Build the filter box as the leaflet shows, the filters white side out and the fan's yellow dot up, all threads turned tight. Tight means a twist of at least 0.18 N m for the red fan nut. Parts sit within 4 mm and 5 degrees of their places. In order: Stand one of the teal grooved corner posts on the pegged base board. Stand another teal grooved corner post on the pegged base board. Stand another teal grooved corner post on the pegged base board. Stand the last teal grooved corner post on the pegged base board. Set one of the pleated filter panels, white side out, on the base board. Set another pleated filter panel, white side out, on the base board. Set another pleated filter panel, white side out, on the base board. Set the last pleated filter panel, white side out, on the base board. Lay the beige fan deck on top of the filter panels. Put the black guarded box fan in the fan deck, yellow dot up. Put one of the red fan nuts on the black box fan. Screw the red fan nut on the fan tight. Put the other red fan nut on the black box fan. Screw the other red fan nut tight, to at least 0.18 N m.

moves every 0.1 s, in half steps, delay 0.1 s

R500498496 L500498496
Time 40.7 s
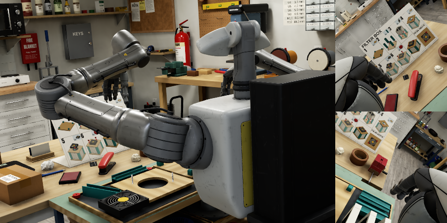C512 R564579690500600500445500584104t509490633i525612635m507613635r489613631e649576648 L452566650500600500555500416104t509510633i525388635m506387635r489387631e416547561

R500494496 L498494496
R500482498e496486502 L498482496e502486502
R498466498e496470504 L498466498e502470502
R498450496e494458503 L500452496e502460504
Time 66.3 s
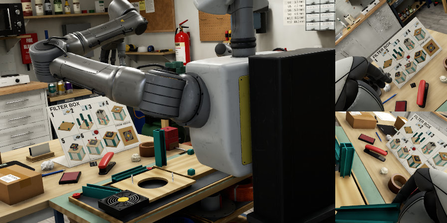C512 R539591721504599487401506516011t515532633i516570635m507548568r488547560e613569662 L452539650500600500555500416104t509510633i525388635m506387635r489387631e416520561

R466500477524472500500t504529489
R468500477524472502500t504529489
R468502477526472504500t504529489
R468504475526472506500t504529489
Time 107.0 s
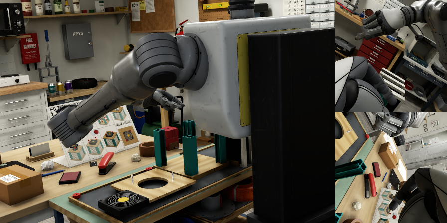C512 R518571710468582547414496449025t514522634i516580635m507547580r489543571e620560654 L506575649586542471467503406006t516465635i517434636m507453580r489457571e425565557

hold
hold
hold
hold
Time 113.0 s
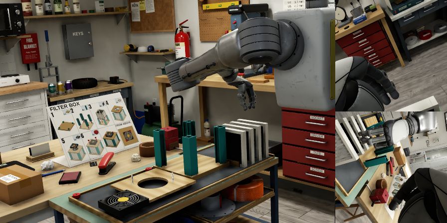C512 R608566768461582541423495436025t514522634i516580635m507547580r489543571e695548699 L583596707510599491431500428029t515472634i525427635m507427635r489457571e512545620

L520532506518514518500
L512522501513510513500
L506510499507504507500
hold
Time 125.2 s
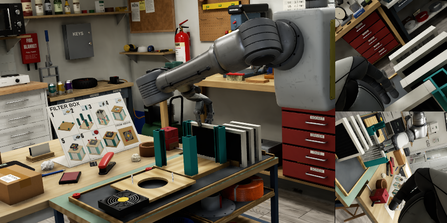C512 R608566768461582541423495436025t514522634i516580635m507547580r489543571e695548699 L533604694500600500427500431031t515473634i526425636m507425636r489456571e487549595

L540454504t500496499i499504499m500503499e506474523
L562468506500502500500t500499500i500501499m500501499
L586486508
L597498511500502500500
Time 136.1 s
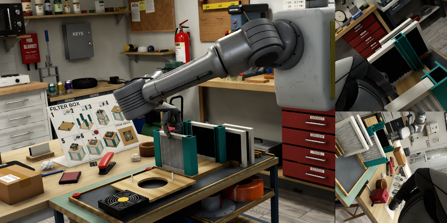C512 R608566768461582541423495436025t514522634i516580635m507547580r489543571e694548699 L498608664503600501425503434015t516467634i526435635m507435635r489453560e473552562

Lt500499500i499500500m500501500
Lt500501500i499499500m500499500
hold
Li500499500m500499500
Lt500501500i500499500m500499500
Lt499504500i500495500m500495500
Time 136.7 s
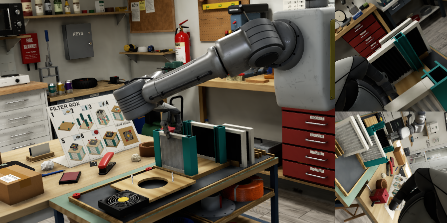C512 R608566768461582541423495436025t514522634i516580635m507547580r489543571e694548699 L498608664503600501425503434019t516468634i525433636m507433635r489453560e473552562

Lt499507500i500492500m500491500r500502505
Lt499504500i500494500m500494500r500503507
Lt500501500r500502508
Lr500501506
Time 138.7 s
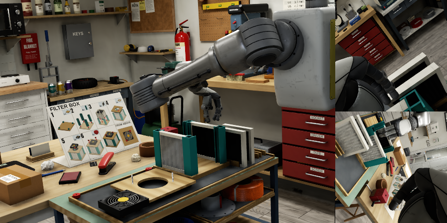C512 R608566768461582541423496436025t514522634i516580635m507547580r489543571e694548699 L545599683501600499425500433028t515471634i525427636m507427635r489456572e487554592

L599508535502500502500
L584508530
L560508522
L533504511
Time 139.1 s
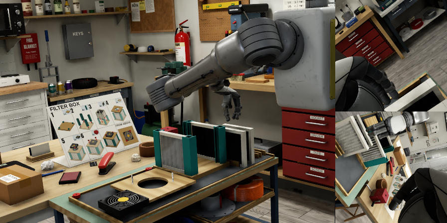C512 R608566768461582541423495436025t514522634i516580635m507547580r489543571e694548699 L564601691500600499425499433028t515471634i525427636m507427635r489456572e497557602

hold
hold
L498500496
hold
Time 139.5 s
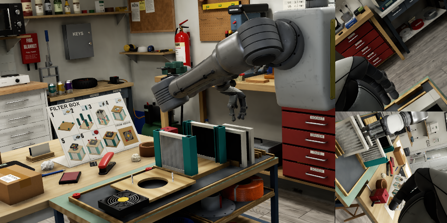C512 R608566768461582541423496436025t514522634i516580635m507547580r489543571e694548699 L567602692500600500425500433028t515471634i525427636m507427635r489456572e499557603

hold
L500506498
L500516498
L500528498
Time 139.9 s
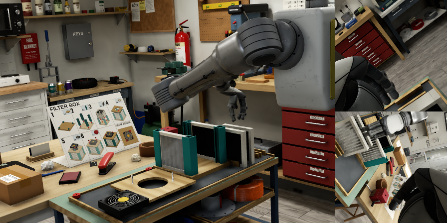C512 R608566768461582541423495436025t514522634i516580635m507547580r489543571e694548699 L567603692500600500425500433028t515471634i525427636m507427635r489456572e499558603

L500536498502498500500
L500534498
L500526498
L500516496
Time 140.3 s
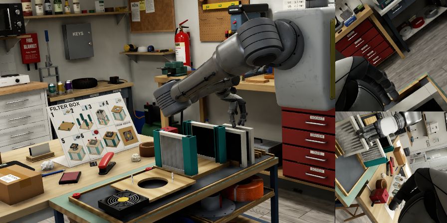C512 R608566768461582541423495436025t514522634i516580635m507547580r489543571e694548699 L567610692500600500426500433028t515471634i525427636m507427635r489456572e501562602

L500510496
hold
L500500498
Lt500499500i500502500m500502500
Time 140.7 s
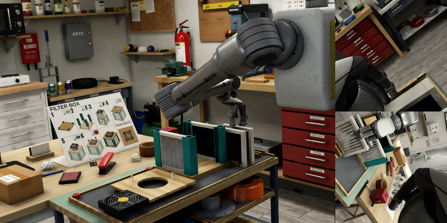C512 R608566768461582541423495436025t514522634i516580635m507547580r489543571e694548699 L567612692500600501426500433028t515471634i525427636m507427635r489456572e501563601

Lt501496500i500506500m500505500
Lm500505500
Lt501496500i500506500m500505500
Lt501497500i500506500m500505500
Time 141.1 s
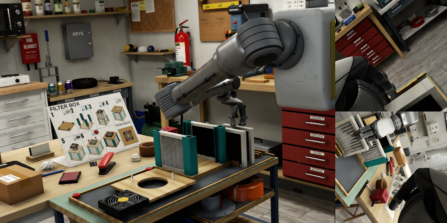C512 R608566768461582541423495436025t514522634i516580635m507547580r489543571e694548699 L567612692500600501426500433019t516468634i525433636m507433635r489456572e501563602

Lt500501500i500502500m500505500
Lt500496499i500503499m500502499r500500499
Lt501485496i499507497m500505497r500500497
Lt503475492i498511496m499508496
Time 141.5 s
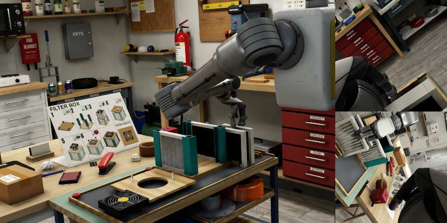C512 R608566768461582541423495436025t514522634i516580635m507547580r489543571e694548699 L567612692500600501426500433016t516468634i526436636m507435635r489456570e501563602

Lt503474491i498512496m499510495r500500497
Lt503474491i498513496m499511495r500500497
Lt502475491i498514495r500500497
Lt502475491r500500497
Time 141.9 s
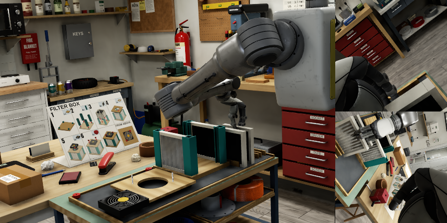C512 R608566768461582541423495436025t514522634i516580635m507547580r489543571e694548699 L567612692500600500426500433014t516466634i526436636m507435635r489456566e501563602

L500492496t502475491r500499497
L500484496t502475491r500499497
L500460498t502475491r500499497
L500436498t502475491r500499497
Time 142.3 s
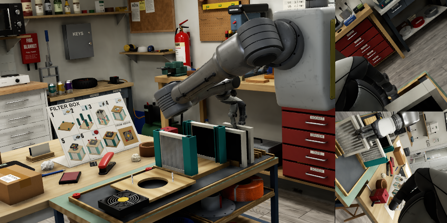C512 R608566768461582541423495436025t514522634i516580635m507547580r489543571e694548699 L567609692500600501426500433014t516466634i526436636m507435635r489455563e500561602

L500412496t502475491r500499498
L500400496t502475491r500499499
L500392496t502475491r500499499
L500390496t502475491
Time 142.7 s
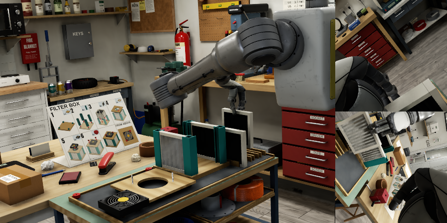C512 R608566768461582541423495436025t514522634i516580635m507547580r489543571e694548699 L567589692500600501426501433014t516466634i526436636m507435635r489454560e497551605

L500392496t502475491
L500398498t502475491
L500420496t502475491
L500444496t502475491
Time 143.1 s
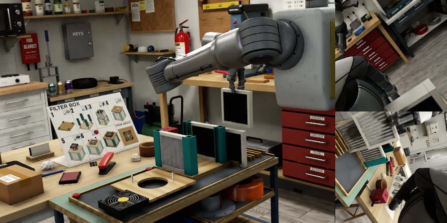C512 R608566768461582541423495436025t514522634i516580635m507547580r489543571e694548699 L567569692500600501426501433014t516466634i526436636m507435635r489454560e495540608

L500472496t502475491
L500488498t502475491
Lt502475491
Lt502475491
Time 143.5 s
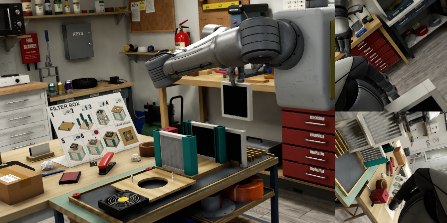C512 R608566768461582541423495436025t514522634i516580635m507547580r489543571e694548699 L567566692500600501426500433014t516466634i526436636m507435635r489454560e495538609

L498500496t502475491
L492498495500496500500t502475491
L482498496500490500500t502475491
L470498499500480500500t502475491
L458500498500472500500t502475491
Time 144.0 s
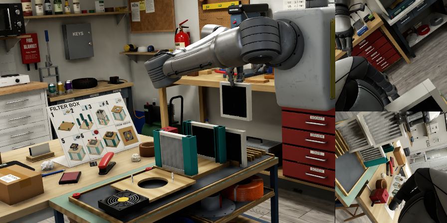C512 R608566768461582541423495436025t514522634i516580635m507547580r489543571e694548699 L565566692500600500429500429014t516466634i526436636m507435635r489454560e493538607

L450498499500466500500t502475491i497514495
L446498499500462500500t502475491
L444498501500460500500t502475491
L444500501500460500500t502475491
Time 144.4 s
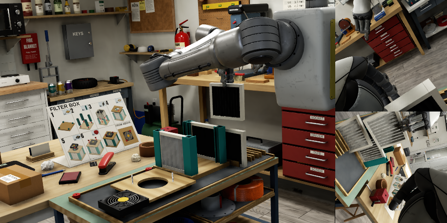C512 R608566768461582541423495436025t514522634i516580635m507547580r489543571e694548699 L556566693500600500446500416014t516466634i526436636m507435635r489454560e490539604

L442498501500460500500t502475490
L442498501502460502500t502475490
L442500499502460502500t502475491
L444500499500462500500t502475491e489500487
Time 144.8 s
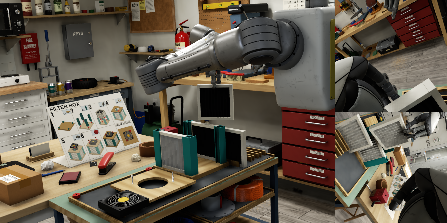C512 R608566768461582541423495436025t514522634i516580635m507547580r489543571e694548699 L542566694500600500476501403014t516466634i526436636m507435635r489454560e486541598

L444498499500462500500t502475491
L444498501500460500500t502475491
L442500501500460502500t502475491
L442500501500460502500t502475491
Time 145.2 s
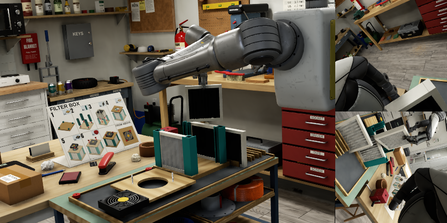C512 R608566768461582541423495436025t514522634i516580635m507547580r489543571e694548699 L530567694501600500504500400014t516466634i526436636m507435635r489454560e485542596

L444500501500462500500t502475491
L444500499500462500500t502475491
L444500499500460502500t502475491
L444500499502460502500t502475491
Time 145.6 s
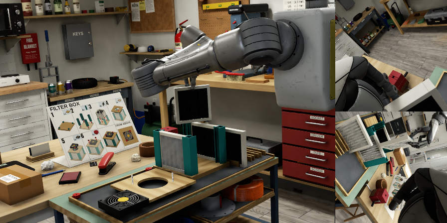C512 R608566768461582541423495436025t514522634i516580635m507547580r489543571e694548699 L518567695501600500531500405014t516466634i526436636m507435635r489454560e484542595

L444500501502460500500t502475491
L444500501500462500500t502475491
L448500499500464502500t502475491
L454500500500468502500t502475491
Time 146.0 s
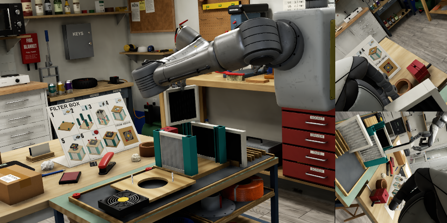C512 R608566768461582541423495436025t514522634i516580635m507547580r489543571e695548699 L506567696501600501557500418014t516466634i526436636m507435635r489454560e485543596

L466502499500476502500t502475491
L476500498500484500500t502475491
L488500497502492500500t502475491
L496498496t502475491
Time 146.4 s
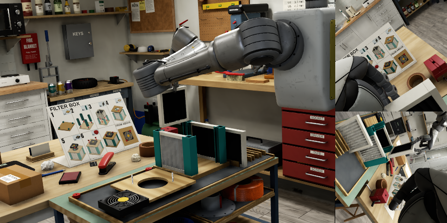C512 R608566768461582541423495436025t514522634i516580635m507547580r489543571e695548699 L500568696501600501569500428014t516466634i526436636m507435635r489454560e485543597

L500498496500500502500t502475491i497515494
Lt502475491e500490504
Lt502475491
Lt502475491
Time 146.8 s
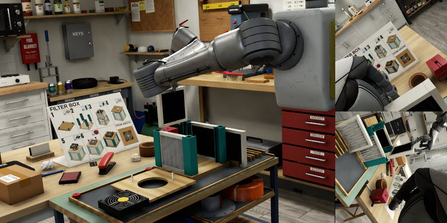C512 R608566768461582541423495436025t514522634i516580635m507547580r489543571e695548699 L500568696500600501569501428014t516466634i526436636m507435635r489454560e485542597

Lt502475491
Lt502475491
L500500498t502475491
L500504498t502475491
L500510498t502475491
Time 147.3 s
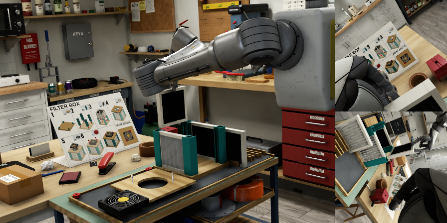C512 R608566768461582541423495436025t514522634i516580635m507547580r489543571e695548699 L500569696500600501569501428014t516466634i526436636m507435635r489454560e485542597

L500514498t502475491m500510496
L500516498t502475491
L500514496t502475491
L500510496t502475491
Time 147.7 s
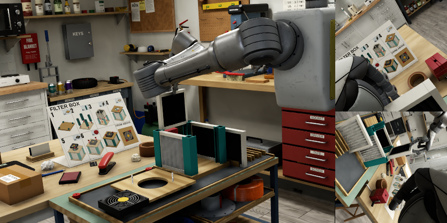C512 R608566768461582541423495436025t514522634i516580635m507547580r489543571e695548699 L500572697500600501569501428014t516466634i526436636m507435635r489454560e486544596

Lt502475491
L500500496t502475491
Lt502475491
Lt502475491
L500500496t502475491
L500512496t502475491
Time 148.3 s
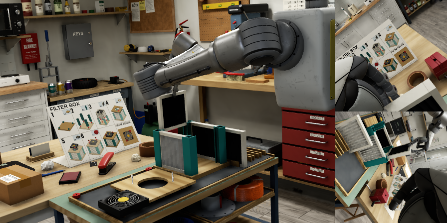C512 R608566768461582541423495436025t514522634i516580635m507547580r489543571e695548699 L500573697500600501569501428014t516466634i526436636m507435635r489454560e486545596

L500528496t502475491
L500550498t502475491
L500570498t502475491
L500580496t502475491
